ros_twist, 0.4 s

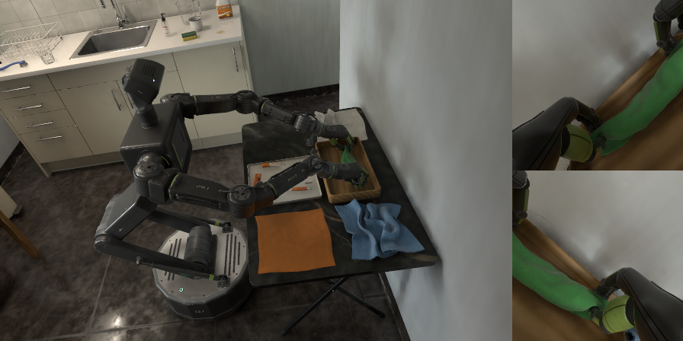R 760 -109 34, 41 -1 -91, 91 11 41, 2, tips 16 41 123, 24 58 125, 7 58 125, -10 43 56, -22 42 51. L 751 103 33, 40 0 -91, -91 14 -40, 2, tips 16 -40 123, 24 -58 125, 6 -57 125, -11 -43 56, -22 -42 51. Base. Camera 513 -1090 1029, -10 74 -66, 99 0 -15

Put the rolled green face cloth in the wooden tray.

right_twist: {linear: {x: -0.005, y: 0.001, z: -0.003}, angular: {x: 0.00, y: 0.00, z: 0.00}}
right_gripper: {position: 0.000}
right_thumb: {thumb_x: 0.000, thumb_y: 0.000, thumb_z: 0.000}
right_index: {index_x: 0.000, index_y: 0.000, index_z: 0.000}
right_middle: {middle_x: 0.000, middle_y: 0.000, middle_z: 0.000}
right_ring: {ring_x: 0.000, ring_y: 0.000, ring_z: 0.000}
right_little: {little_x: 0.000, little_y: 0.000, little_z: 0.000}
left_twist: {linear: {x: -0.005, y: -0.001, z: -0.004}, angular: {x: 0.00, y: 0.00, z: 0.00}}
left_gripper: {position: 0.000}
left_thumb: {thumb_x: 0.000, thumb_y: 0.000, thumb_z: 0.000}
left_index: {index_x: 0.000, index_y: 0.000, index_z: 0.000}
left_middle: {middle_x: 0.000, middle_y: 0.000, middle_z: 0.000}
left_ring: {ring_x: 0.000, ring_y: 0.000, ring_z: 0.000}
left_little: {little_x: 0.000, little_y: 0.000, little_z: 0.000}
cmd_vel: {linear: {x: 0.000, y: 0.000}, angular: {z: 0.000}}
